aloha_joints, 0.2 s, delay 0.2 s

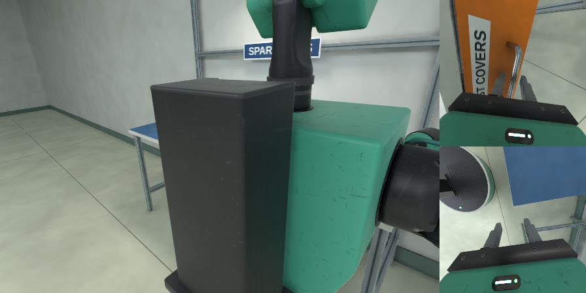R joints 75 46 -81 120 80 -94 -16, 481 -174 877, -1 0 -100, 100 -1 -1, 50. L joints 50 46 -111 123 -19 -81 19, 456 183 683, 82 0 -58, -58 0 -82, 34. Torso joints 581. Base. Camera -323 -200 1332, 67 66 -36, 69 -72 -5
[0.879, 0.801, -1.938, 2.144, -0.340, -1.408, 0.327, 0.31, 1.308, 0.797, -1.416, 2.096, 1.401, -1.636, -0.282, 0.45, 0.581, 0.000, 0.000, 0.000]

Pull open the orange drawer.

[0.879, 0.802, -1.938, 2.145, -0.340, -1.409, 0.327, 0.00, 1.308, 0.797, -1.416, 2.096, 1.401, -1.636, -0.282, 0.45, 0.581, 0.000, 0.000, 0.000]
